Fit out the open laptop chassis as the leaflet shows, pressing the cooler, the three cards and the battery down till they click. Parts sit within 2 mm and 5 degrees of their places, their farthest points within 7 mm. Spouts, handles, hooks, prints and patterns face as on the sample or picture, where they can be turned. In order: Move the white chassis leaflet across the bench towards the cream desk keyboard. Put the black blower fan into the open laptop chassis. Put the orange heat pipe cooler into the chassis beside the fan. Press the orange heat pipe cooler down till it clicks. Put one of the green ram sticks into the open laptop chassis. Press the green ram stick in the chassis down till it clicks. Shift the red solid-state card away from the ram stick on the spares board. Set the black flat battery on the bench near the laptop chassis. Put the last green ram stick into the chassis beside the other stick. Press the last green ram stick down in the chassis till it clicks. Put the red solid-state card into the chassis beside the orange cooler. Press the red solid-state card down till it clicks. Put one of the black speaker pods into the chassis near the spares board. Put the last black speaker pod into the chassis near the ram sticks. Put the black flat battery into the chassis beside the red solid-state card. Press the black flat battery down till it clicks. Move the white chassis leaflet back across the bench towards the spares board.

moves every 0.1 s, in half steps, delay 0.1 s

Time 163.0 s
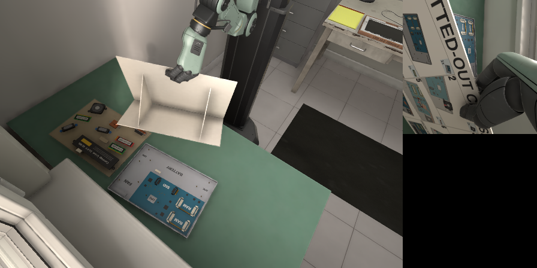C555 R493635397446581523505531405000t520548648i526565650m505562650r484558645e552625473

R558498444500480500500
R558498444498480499500
R557500445499482497500
R557498445498482499500
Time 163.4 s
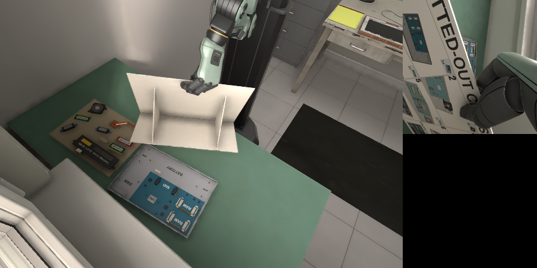C555 R506635384443581516519532407000t520548648i526565650m505561650r484558645e552624468

R558498444498482499500
R558500444501482498500
R558498444501482498500
R559498446498480499500
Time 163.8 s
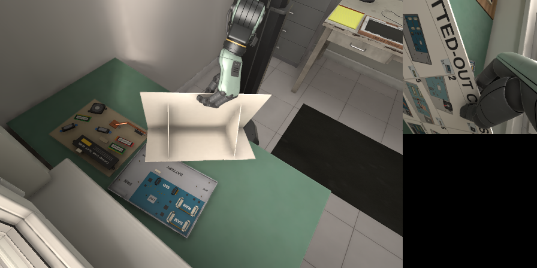C555 R518635372442581509530532410000t520548648i526565650m505561650r484558645e552624463

R559498446498480499500
R557498445498482499500
R556498445498482499500
R558498444498482499500
